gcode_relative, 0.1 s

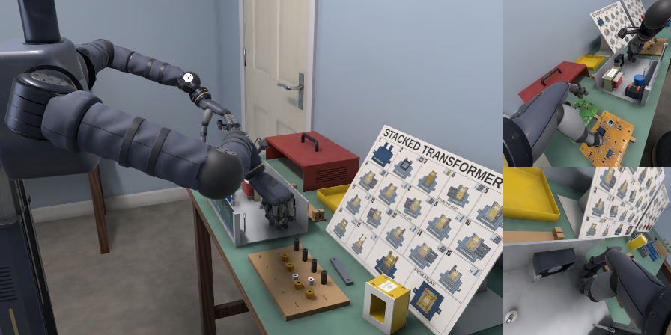R 543 -106 847, 0 0 -100, 72 -69 0, 15, tips 14 32 125, 24 62 126, 6 62 125, -10 40 61, -22 41 55. L 468 299 952, -8 -39 -92, -86 49 -14, 91, tips 15 6 124, 24 -100 125, 6 -100 125, -10 -40 66, -22 -39 59. Base. Camera 244 -1076 1397, 22 90 -37, 97 -24 -2

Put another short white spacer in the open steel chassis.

T1 G91 G1 X-0.1 Y-0.8 Z9.4 A0.0 B0.0 C0.3 S23.6
T1 M100 (thumb) 0.0 -1.1 0.0
T1 M100 (ring) 0.0 0.2 0.9
T1 M100 (little) -0.4 0.2 0.9
